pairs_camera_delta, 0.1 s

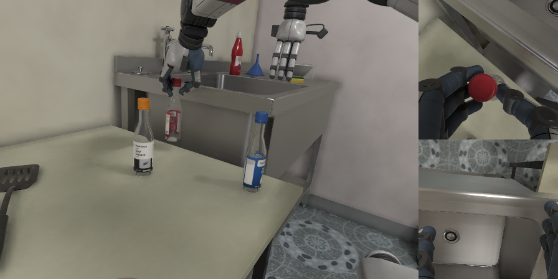R 227 -199 791, -9 95 31, -40 25 -88, 126, tips 0 -75 145, 23 74 147, 0 74 147, -23 74 147. L -92 -146 749, -30 61 73, 95 26 18, 17, tips 0 17 144, 23 -15 146, 0 -18 147, -23 -13 145. Camera 296, 9 -95 -31

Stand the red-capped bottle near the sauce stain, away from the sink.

R: position x=+0 y=+0 z=+0 | L: position x=+0 y=-5 z=-2 grip=-15 thumb thumb_x=+0 thumb_y=-7 thumb_z=-2 index index_x=+0 index_y=+3 index_z=-1 middle middle_x=+0 middle_y=+8 middle_z=-3 ring ring_x=+0 ring_y=+0 ring_z=+0
